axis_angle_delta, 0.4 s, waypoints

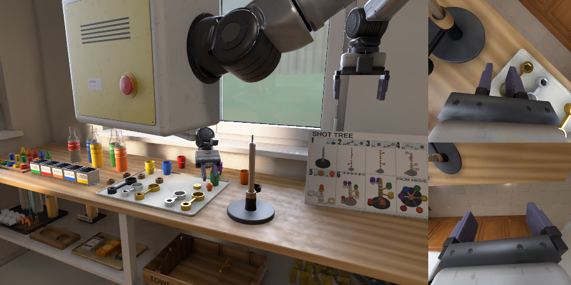R 398 -364 1238, 0 0 -100, 34 -94 0, 94. L 394 120 911, -50 -51 -70, -71 70 0, 28. Base. Camera -432 -508 1294, 78 58 -23, 59 -81 0

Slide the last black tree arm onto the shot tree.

right position: 0.0 0.0 0.0; rotation: -0.96 0.27 -0.02 0.1
left position: -4.4 14.4 -0.1; rotation: 0.43 -0.50 -0.75 16.3
base: 0.0 0.0 0.0
